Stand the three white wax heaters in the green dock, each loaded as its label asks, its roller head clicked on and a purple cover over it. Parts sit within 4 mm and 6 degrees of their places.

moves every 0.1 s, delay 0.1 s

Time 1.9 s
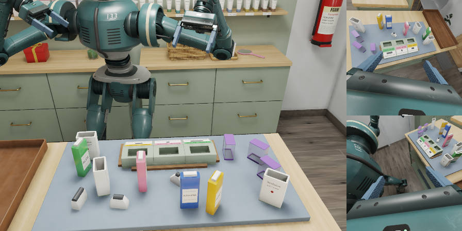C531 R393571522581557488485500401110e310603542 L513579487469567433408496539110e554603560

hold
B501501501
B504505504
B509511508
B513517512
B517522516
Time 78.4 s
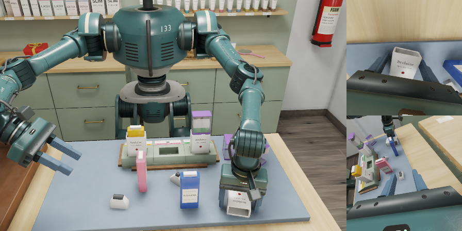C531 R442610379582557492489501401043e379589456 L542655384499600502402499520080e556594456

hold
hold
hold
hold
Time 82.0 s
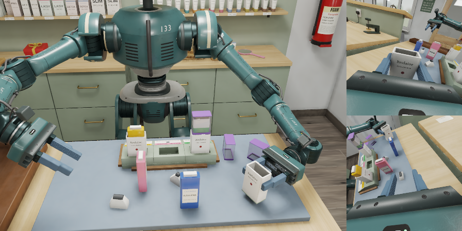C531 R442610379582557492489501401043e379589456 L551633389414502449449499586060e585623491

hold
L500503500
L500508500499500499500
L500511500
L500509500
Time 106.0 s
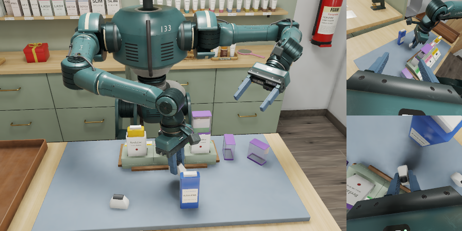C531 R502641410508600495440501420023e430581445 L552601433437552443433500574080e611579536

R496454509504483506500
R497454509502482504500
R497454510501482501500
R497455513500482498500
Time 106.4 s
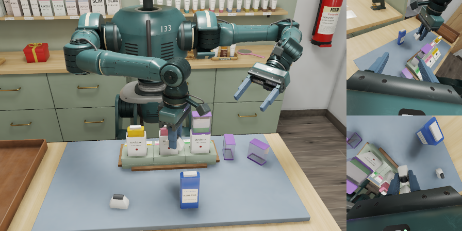C531 R500620414499600501463501407023e434570446 L552601433437552443433500574080e611579536

R495465520499483495500
R492480530499483492500
R492500533499485491500
R493518529500487491500
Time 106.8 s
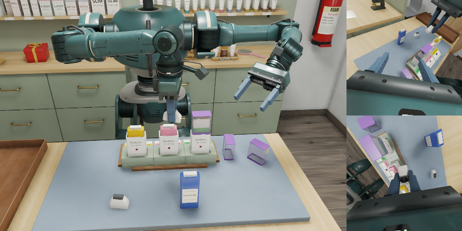C531 R498605423506600500490501401023e425563446 L552601433436552443433500574080e611579536

R496526521501490492500
R498523512501494495500
R499515506500497498500
R500507502
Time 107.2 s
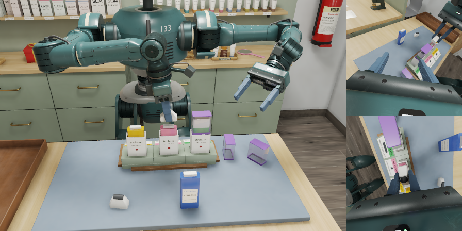C531 R495613433517599502505501400023e414570445 L552601433437552443433500574080e611579536

hold
R500500500
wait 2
R500502500
R500505500501500500500
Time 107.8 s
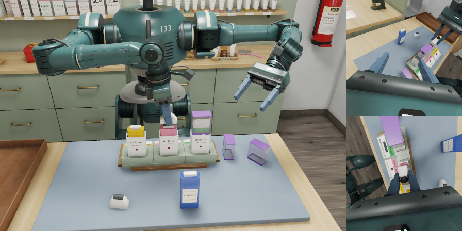C531 R495615433517598502506500400023e413571445 L552601433437552443433500574080e611579536

R500507500
R500506500
R500505500
R500505500
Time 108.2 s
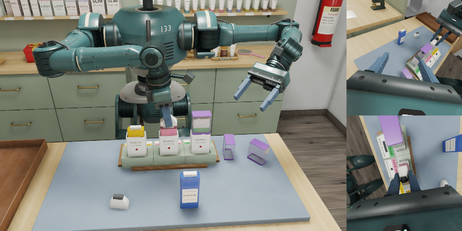C531 R496618433517598503506501400023e413573445 L552601433437552443433500574080e611579536

R500506500500497500500
R499507500500494500500
R499507500
R500508500500499501500
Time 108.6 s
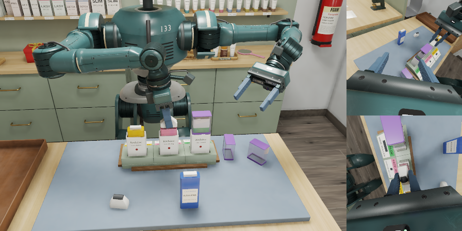C531 R496619433518598503510501401023e413574445 L552601433437552443433500574080e611579536

R500509500500506501500
R499510500501511501500
R499510499501509501500
R499512499500503502500
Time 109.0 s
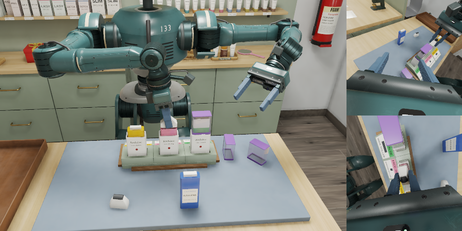C531 R496619434518598501503501400023e413573445 L552601433437552443433500574080e611579536

R499514500500498502500
R499516500500495503500
R500518500501495503500
R499516500501498503500
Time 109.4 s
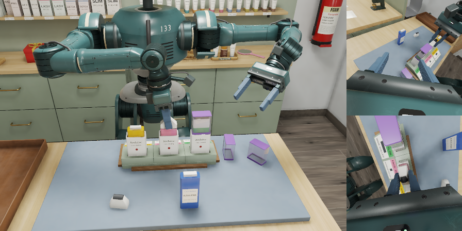C531 R496620433516599501504500400023e413574444 L552601433437552443433500574080e611579536

R499519500
R499521500501500504500
hold
hold
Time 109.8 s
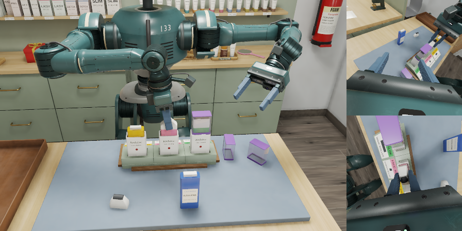C531 R496620433516599501506500400023e414574444 L552601434437552443433500574080e611579536

R499515500501500502500
R499510500501500500500
R499505500501500499500
R500500500501500498500
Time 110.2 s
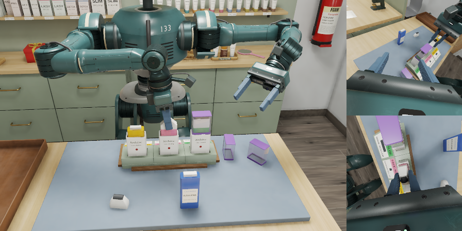C531 R495620433516599501506500400023e414574444 L552601433437552443433500574080e611579536

R500495500
R501490501
R501488500
R501490500
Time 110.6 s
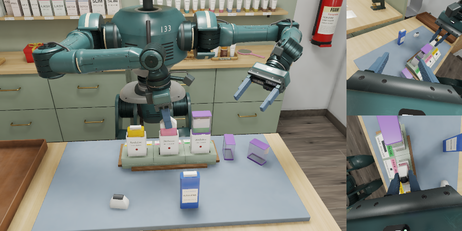C531 R495618433517598502506501400023e413573445 L552601433437552443433500574080e611579536

R500493500
R500496500
R500498500
hold
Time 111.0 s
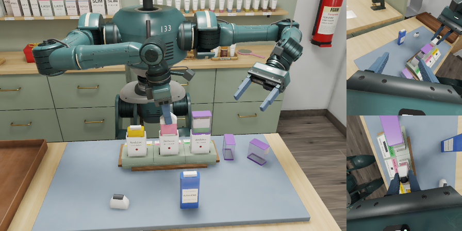C531 R495615433517599502506501400023e413572445 L552601433437552443433500574080e611579536

R500499500500500499500
hold
R501500500
R501501500
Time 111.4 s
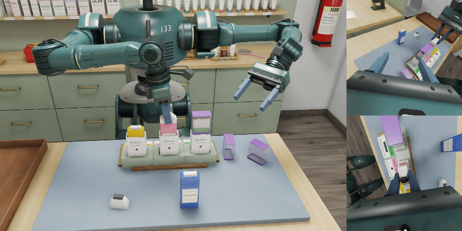C531 R495615433518598502506501400023e413572445 L552601433437552443433500574080e611579536

R500506500500500500500
R500511500500500501500
R500511500
R500508500
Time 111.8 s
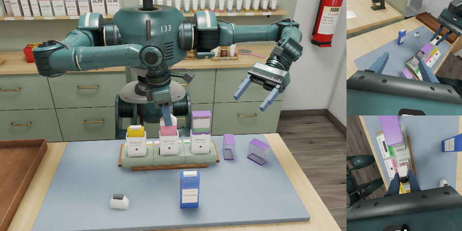C531 R495617433517599502506501400023e413573445 L552601433437552443433500574080e611579536

R499506500
R499504500
hold
hold
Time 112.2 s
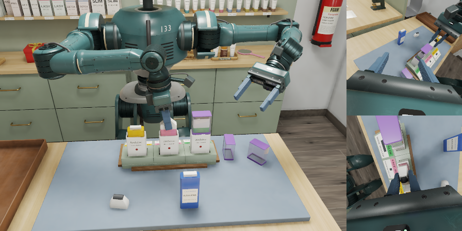C531 R495620433517599502506501400023e413574444 L552601433437552443433500574080e611579536

R500501500500500500521
hold
hold
hold
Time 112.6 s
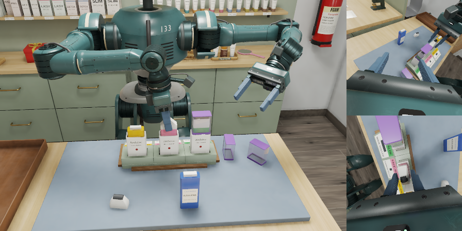C531 R495620433517599502506501400038e413574444 L552601433437552443433500574080e611579536

hold
hold
R500494500
R500483500
R498472497500500498500
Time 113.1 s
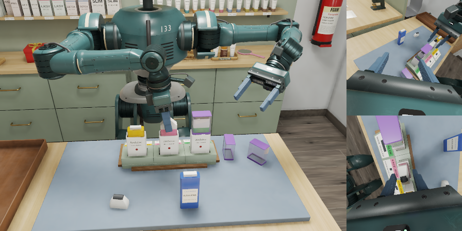C531 R495620433517599502506501400044e413574445 L552601433437552443433500574080e611579536

R494464491500501495500
R486468482501502492500
R477480471501503489500
R471491464500503487500
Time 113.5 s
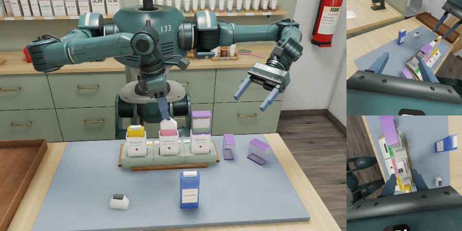C531 R492606429523597502505501400044e409569445 L552601433437552443433500574080e611579536

R470497462500503486500
R471502463500503486500
R471507463500503485500
R473514465500503485500
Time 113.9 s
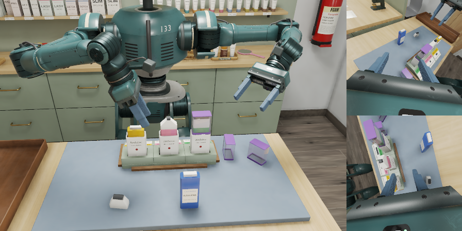C531 R480604413543590501500501400044e394576448 L552601433437552443433500574080e611579536

R475523468500503485500
R478530472499503485500
R481536476499504485500
R484540480499504485500
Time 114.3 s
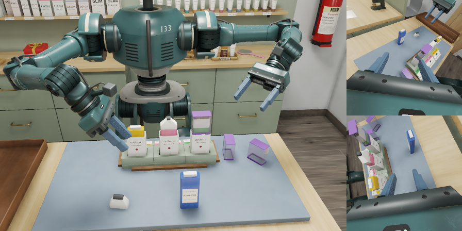C531 R469612399563577498496501400044e384588453 L552601433437552443433500574080e611579536

R487542483499503486500
R489540485499502488500
R491536487499502491500
R493530490499502493500
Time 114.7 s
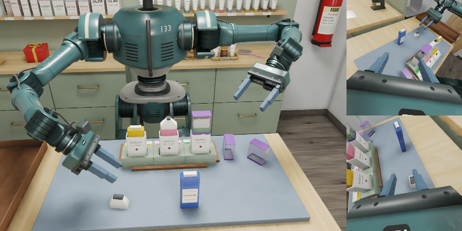C531 R462630390578562494491502400044e381602457 L552601433437552443433500574080e611579536

R495521494499501496500
R497512497
R499504499500500499500
R500501500
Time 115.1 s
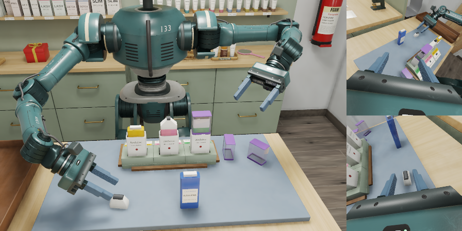C531 R460640387582557492490501401044e383608459 L552601433437552443433500574080e611579536

hold
hold
R505506499
R510512499
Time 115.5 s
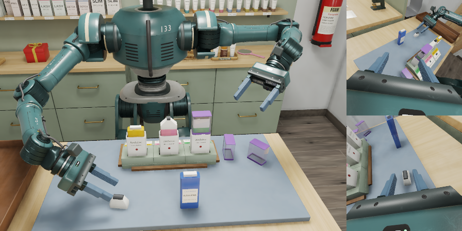C531 R460640387583556492490501401044e383609459 L552601433437552443433500574080e611579536

R510518499
R508520499
R505519500
R502513500
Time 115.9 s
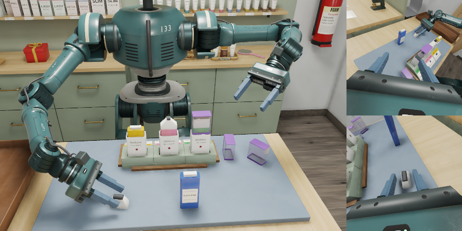C531 R464647386583556492490502401044e387612458 L552601433437552443433500574080e611579536

R500507500
hold
hold
R499500500499500500460
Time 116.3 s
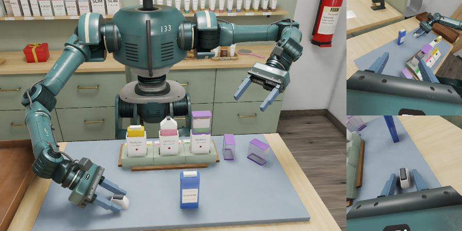C531 R464651386583556492490502401044e389613459 L552601433437552443433500574080e611579536

R499500500499500500460
R500500500500500500460
hold
hold
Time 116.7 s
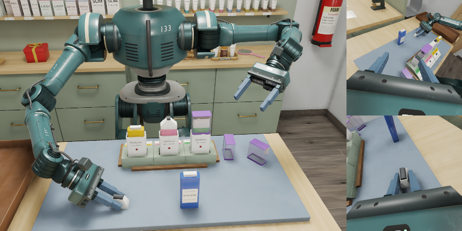C531 R464651386583556492490501401024e388613459 L552601433437552443433500574080e611579536

hold
R500498500
R500488502
R501476505e488487500
R502464510500498500500
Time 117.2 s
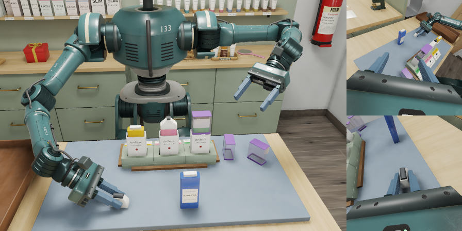C531 R464649387583556492490501401023e387612459 L552601433437552443433500574080e611579536

R503457514500497500500
R503453516500497500500
R504452518500496500500
R504454523500496500500
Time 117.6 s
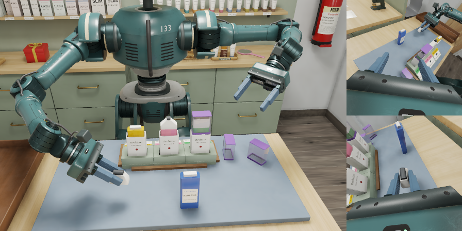C531 R465631392583556494493501400023e381604459 L552601433437552443433500574080e611579536

R505458528501496500500
R507465535501496500500
R509474541500496500500
R509485546500496500500
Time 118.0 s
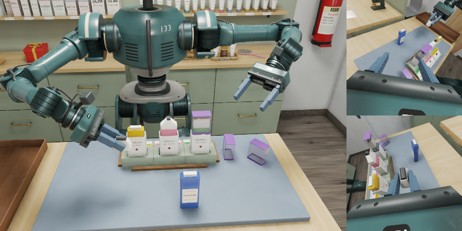C531 R468613405582557500499501400023e374597461 L552601433437552443433500574080e611579536

R509494548500496499500
R509501545500496499500
R507504537
R504509522501498500500
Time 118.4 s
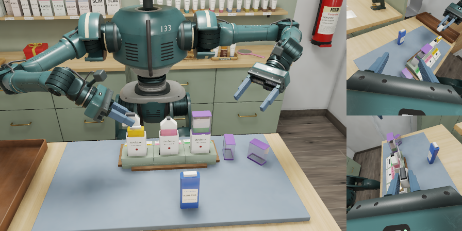C531 R471609426582557504504500400023e367597466 L552601433437552443433500574080e611579536

R502513509
R500509502500499500500
R500503500
hold
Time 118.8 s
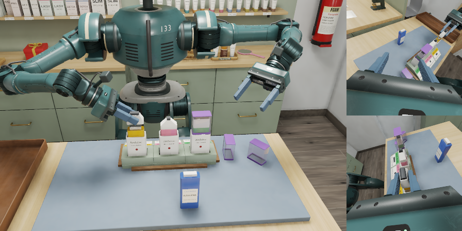C531 R473613432582557506506501400023e366598468 L552601433437552443433500574080e611579536

hold
hold
R500503499
R500506499
R500507500
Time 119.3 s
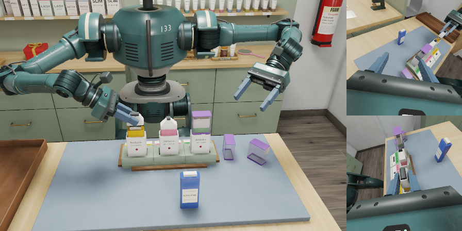C531 R473614432582557506506501400023e366599468 L552601433437552443433500574080e611579536

R499506500
R499505500
R500505500
R500506500500497501500
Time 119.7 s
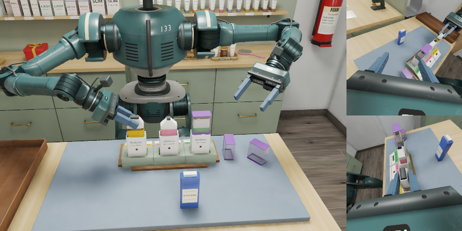C531 R472616432582556506506501400023e366600469 L552601433437552443433500574080e611579536

R500507500500494501500
R500508500
R500509501
R500510500500506502500
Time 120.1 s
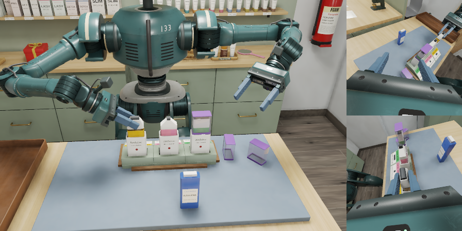C531 R472617432582556509511500401023e367600468 L552601433437552443433500574080e611579536

R500511499501511502500e492495506
R500511500501508502500
R500513500501503503500
R500515500501498504500
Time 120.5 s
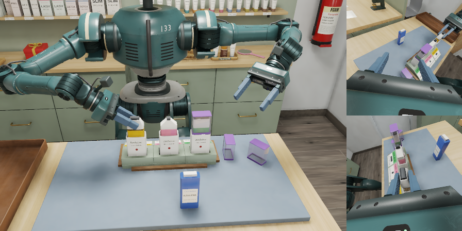C531 R473617431583556501501500400023e365599470 L552601433437552443433500574080e611579536

R500518500501495504500
R499520500502495504500
R499523501502498505500
R500526501502499506500
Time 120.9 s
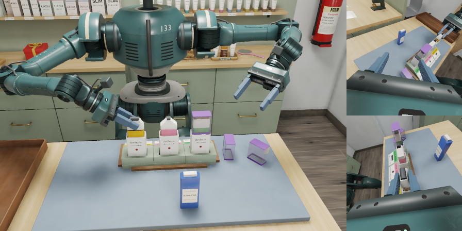C531 R472618431582557504505499400023e365599469 L552601434437552443433500574080e611579536

R500524500501499506500
hold
R499524501
hold
hold
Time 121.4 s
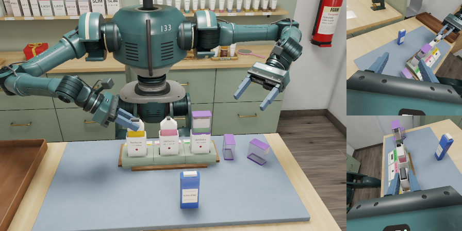C531 R473619432582557504506499400023e366600469 L552601434437552443433500574080e611579536

R499518500502500504500
R499512500502500503500
R500506500502500502500
R500501501502500501500
R500495501502500500500
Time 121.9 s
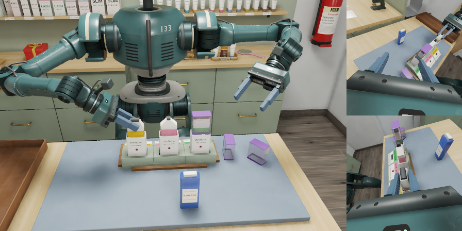C531 R472618431582557504506499400023e366600469 L552601433437552443433500574080e611579536

R500490501
R501488500
R500490501
R500493500
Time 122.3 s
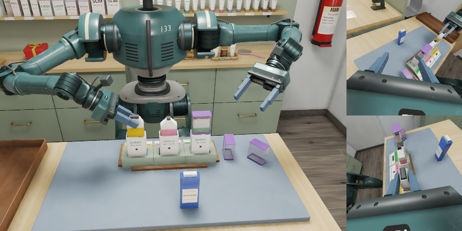C531 R472615431582557505506501400023e366598468 L552601433437552443433500574080e611579536

R500496500
hold
hold
hold
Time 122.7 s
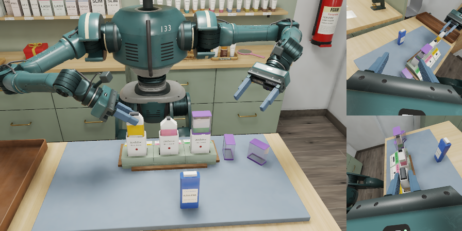C531 R472613431582557505506501400023e366598468 L552601433437552443433500574080e611579536

R500506500499500500500
R500511500
R499511500499500500500
R499509500
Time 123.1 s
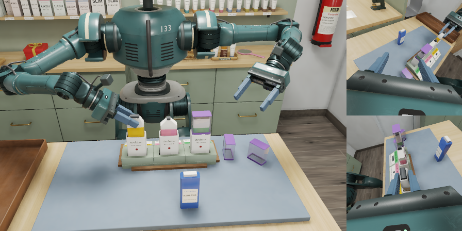C531 R472616431582557505506500400023e366599468 L552601433437552443433500574080e611579536

R500506500
R500503500
R500501500
hold
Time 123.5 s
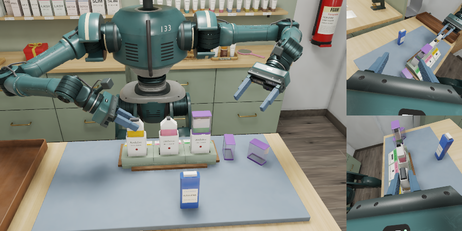C531 R472618431582557505506500400023e366600469 L552601433437552443433500574080e611579536

hold
R500501500500500500520 L499505501500503500497
L497510502501506499500
L496514503502508498500
L496517503502510497500
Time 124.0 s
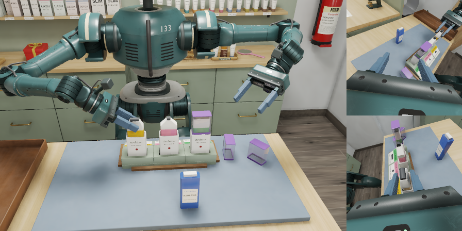C531 R472619431582557505506500400036e365600469 L551604434434553447438500578077e611579535

R500500500 L496517504502511497500
R500498500 L496517504502512497500
R500488500 L496517504502512496500
R499477499500501500500 L496517504502512496500
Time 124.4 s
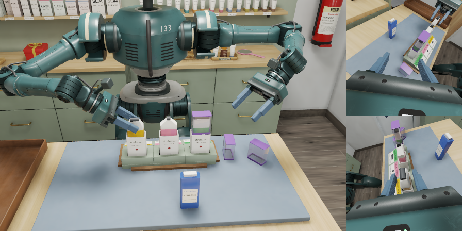C531 R472618431582557505506500400043e366600469 L550612435429558461452500588077e611579530

R491471498500506501500 L496516504502512496500
R480471496500511501500 L496516504502513496500
R469480495500515501500 L497516504501512496500
R462489494501517501500 L497516504501512496500
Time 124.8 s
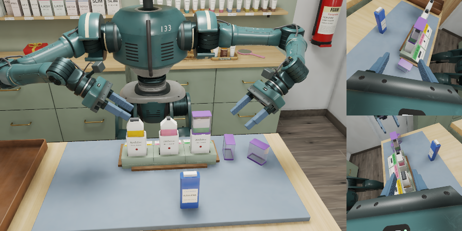C531 R466606430581558495494499400043e362594471 L548619437426563477470500595077e611581523

R460495494501518501500 L497516504501512496500
R460497494501518501500 L497517504501512496500e498499484
R459497495500518501500 L498517504500512496500
R459496495500517501500 L498516503500511496500
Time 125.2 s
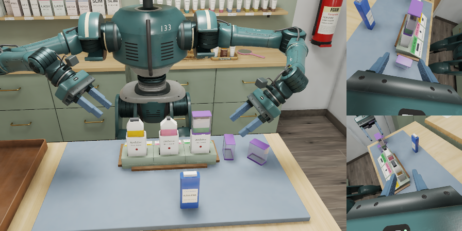C531 R449603428576560474467500406043e351588485 L547626439427568491488500599077e610581516

R460496495501516501500 L498515503500509497500
R464497496501514501500 L499513502500508498500
R472498497501510501500 L500511501500505498500
R479499498501507501500 L500509500500503499500
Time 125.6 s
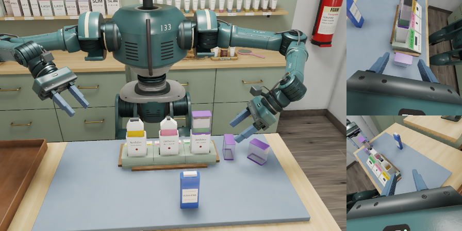C531 R432602426567561458446501416043e344582500 L546632440429571501501501600077e609582511

R489500498 L500505500
R497500499
hold
hold
L495504500
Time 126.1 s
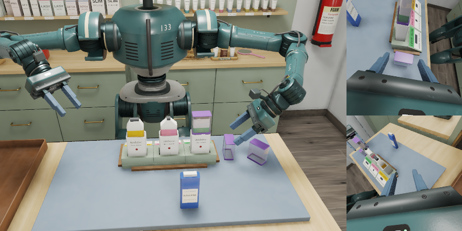C531 R428602425565562455443501418043e343581504 L546634440430571502503501600077e608583510

L491509500
L490513501
L491515501500500499500
L495513501
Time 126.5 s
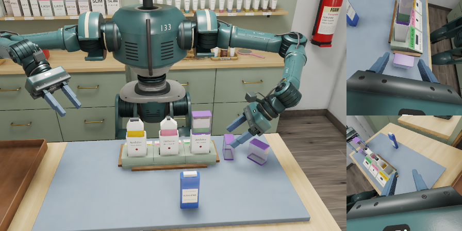C531 R428602425565562456443501418043e343581504 L543638440430571502503501600077e608584508

L498510500
L500505500
hold
hold
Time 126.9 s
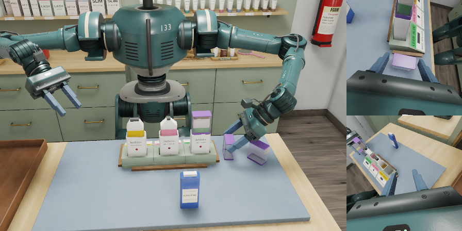C531 R428602425565562456443501418043e343581504 L542642440430572502503501600077e607585507

L500500500
L500500500500500500478
hold
hold
hold
